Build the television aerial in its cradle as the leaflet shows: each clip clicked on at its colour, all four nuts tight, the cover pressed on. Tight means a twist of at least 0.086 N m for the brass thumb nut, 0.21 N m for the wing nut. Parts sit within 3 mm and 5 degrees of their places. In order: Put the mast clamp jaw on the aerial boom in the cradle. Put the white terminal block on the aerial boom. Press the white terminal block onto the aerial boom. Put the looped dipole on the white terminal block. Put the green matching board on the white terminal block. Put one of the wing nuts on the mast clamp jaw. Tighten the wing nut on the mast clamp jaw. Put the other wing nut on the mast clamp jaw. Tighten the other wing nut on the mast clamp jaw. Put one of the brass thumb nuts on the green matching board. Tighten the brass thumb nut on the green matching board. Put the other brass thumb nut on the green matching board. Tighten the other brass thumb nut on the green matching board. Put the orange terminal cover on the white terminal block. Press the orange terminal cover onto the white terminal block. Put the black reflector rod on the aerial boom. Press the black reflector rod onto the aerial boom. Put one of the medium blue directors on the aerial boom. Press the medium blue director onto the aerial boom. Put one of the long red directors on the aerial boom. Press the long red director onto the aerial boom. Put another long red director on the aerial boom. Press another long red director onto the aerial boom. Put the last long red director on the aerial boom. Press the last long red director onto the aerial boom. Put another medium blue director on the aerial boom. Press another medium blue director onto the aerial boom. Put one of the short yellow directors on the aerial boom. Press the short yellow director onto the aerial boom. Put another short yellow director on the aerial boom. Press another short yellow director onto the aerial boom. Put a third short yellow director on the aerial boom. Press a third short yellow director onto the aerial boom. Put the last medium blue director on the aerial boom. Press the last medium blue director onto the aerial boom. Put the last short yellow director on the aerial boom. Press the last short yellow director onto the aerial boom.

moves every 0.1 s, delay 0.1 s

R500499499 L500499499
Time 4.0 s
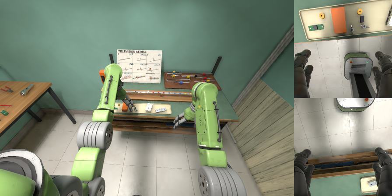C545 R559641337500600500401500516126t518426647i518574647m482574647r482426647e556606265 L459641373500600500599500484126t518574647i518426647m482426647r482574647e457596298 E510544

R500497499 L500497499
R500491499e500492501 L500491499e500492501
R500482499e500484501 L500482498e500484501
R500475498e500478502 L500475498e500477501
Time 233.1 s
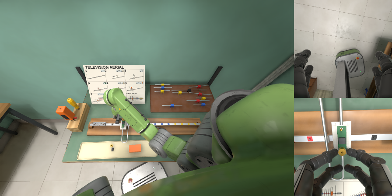C556 R463675331499600507401500487017t518483647i518516646m482510643r482491643e521636281 L383661170500600500484500599126t518574647i518426647m482426647r482574647e442625212 E475555

R497500498500465500500t500499500i500501500m500504502r500494502
R500500499500487500500m500505503r500493503
Ri500502501m500505502r500494502e503494498
Rm500504501
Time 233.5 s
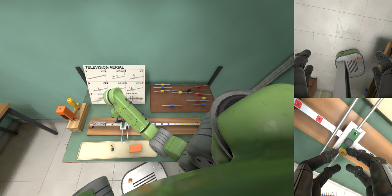C556 R461675331496600505422500438019t518482646i518517646m482515646r482485646e521634281 L383661170500600500484500599126t518574647i518426647m482426647r482574647e442625212 E475555

hold
Rt500502500i500497500m500498500r500502500
Rt500504501i500495500m500496501r500504501
Rt500504501i500495500
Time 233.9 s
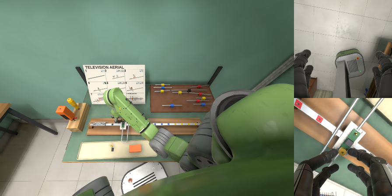C556 R461675331496600505422500438016t518484647i518516647m482516646r482484646e521634281 L383661170500600500484500599126t518574647i518426647m482426647r482574647e442625212 E475555

Rt500501500i500498500m500499500r500501500
Rt500504497i500493497m500494497r500506497
Rt500508496i500488495m500489495r500510495
R502499500500504501500t500509497i500487495m500489496r500510496
R505499501501525501500t500508497m500492497r500507497
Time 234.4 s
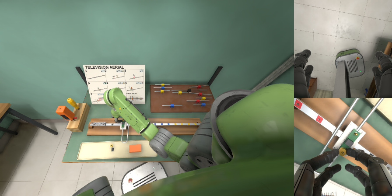C556 R461675331496600505421500438012t518486646i518513646m482507644r482492644e521634281 L383661170500600500484500599126t518574647i518426647m482426647r482574647e442624212 E475555

R508499502500547500500t500509497i500487495r500505498
R509499502500558500500m500495498
R510499501500560500500
R509499498500560500500
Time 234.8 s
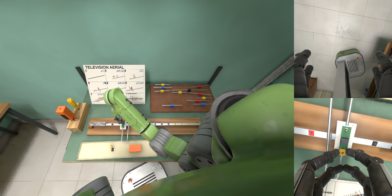C556 R463675332500600507400500501010t518486646i518513646m482506643r482493643e521636281 L383661170500600500484500599126t518574647i518426647m482426647r482574647e442625212 E475555

R509499497500556500500
R506499497500535500500
R503499499500513500500
hold
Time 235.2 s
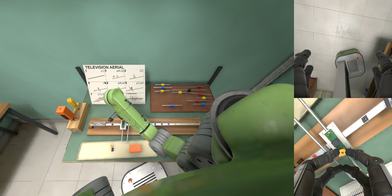C556 R466675331505600506420500560010t518486646i518513646m482506644r482493643e521637281 L383661170500600500484500599126t518574647i518426647m482426647r482574647e442624212 E475555

hold
Rt500506498i500491497m500497499r500503499
R501499500500495500500t500502499i500497499m500499500r500501500
R498499501500475500500t500499500i500501500m500501500r500499500
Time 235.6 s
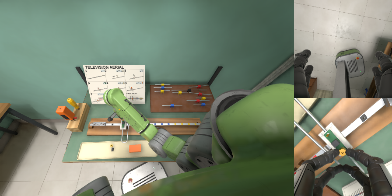C556 R466675331505600506419500559011t518486647i518513647m482506644r482493644e520637281 L383661170500600500484500599126t518574647i518426647m482426647r482574647e442625212 E475555

R495500502500454500500t500499500i500501500m500501500r500499500
R493500501500442500500t500498500i500501500m500502500r500498500
R493499500500440500500t500498500i500502500m500503500r500497500
R493499499500440501500t500498500i500503500
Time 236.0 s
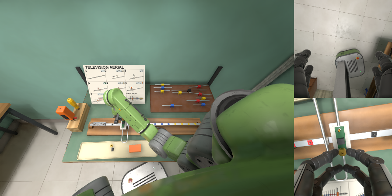C556 R463675331500600507401501487016t518483647i518515647m482508644r482491644e521636281 L383661170500600500484500599126t518574647i518426647m482426647r482574647e442625212 E475555

R494500497500444500500m500506501r500496501
R497500497500464500500i500502500m500507502r500495502
R500499499500486500500m500507502r500494502
R501499500r500495502
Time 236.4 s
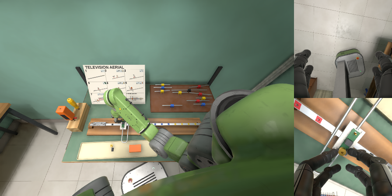C556 R461675331496600506422500438019t518482647i518517647m482514645r482487645e521635281 L383661170500600500484500599126t518574647i518426647m482426647r482574647e442625212 E475555

Rm500503501
Rt500503500i500497500m500499501r500501501e502497498
Rt500505500i500495500m500496501r500504501
R502500499r500504500
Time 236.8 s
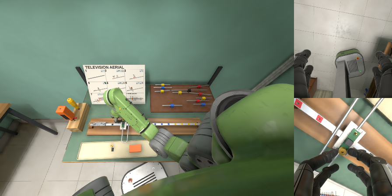C556 R461675331496600506422500438017t518484647i518517647m482517647r482484647e521634281 L383661170500600500484500599126t518574647i518426647m482426647r482574647e442625212 E475555

Rt500503498i500495498m500495498r500505498
Rt500506497i500491496m500492496r500508496
Rt500507497i500490496m500491496r500509496
R502499500500505501500t500508497i500489495m500492496r500508496
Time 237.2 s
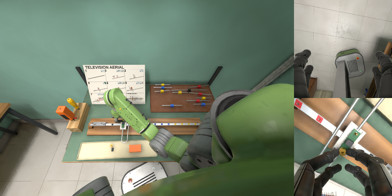C556 R461675330496600506422500438011t518486646i518513646m482508644r482492644e521634281 L383661170500600500484500599126t518574647i518426647m482426647r482574647e442624212 E475555

R504499501500525501500r500505498
R507499502500547500500t500509497i500488495m500495498r500505498
R509499502500558500500
R510499501500560500500
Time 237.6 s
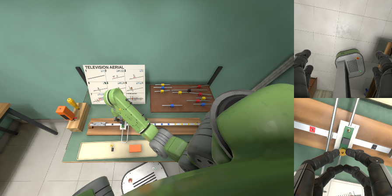C556 R463675331499600507401500490010t518487646i518513646m482507643r482494643e521636281 L383661170500600500484500599126t518574647i518426647m482426647r482574647e442625212 E475555

R510500499500560500500
R508500497500556500500
R505499497500536501500
hold
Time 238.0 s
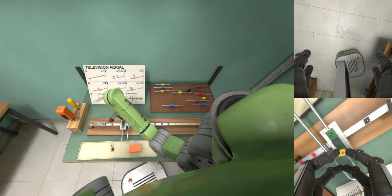C556 R466675331504600506420500560010t518487646i518513646m482506643r482494643e521637281 L383661170500600500484500599126t518574647i518426647m482426647r482574647e442625212 E475555

R501499499500502500500
hold
hold
hold
